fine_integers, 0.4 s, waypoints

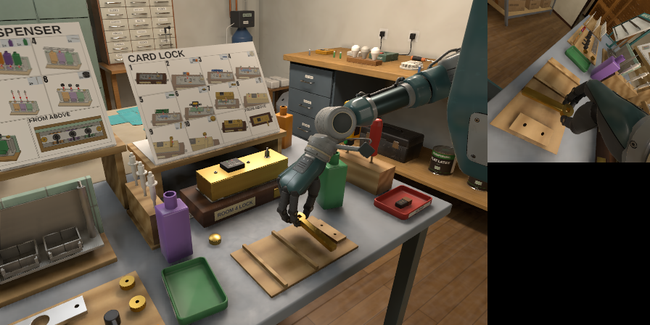R 399 58 849, -1 0 -100, -9 100 0, 19, tips 14 30 124, 23 63 126, 6 65 125, -9 40 59, -21 39 53. Camera -84 472 1288, 78 -44 -44, -50 -87 -1
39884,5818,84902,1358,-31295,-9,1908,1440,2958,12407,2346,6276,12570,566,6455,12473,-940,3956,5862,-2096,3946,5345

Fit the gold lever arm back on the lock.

46421,4108,88673,1158,-30786,2,413,1933,6315,10993,2060,4448,11866,538,4869,11779,-1038,4071,5740,-2081,3993,5189
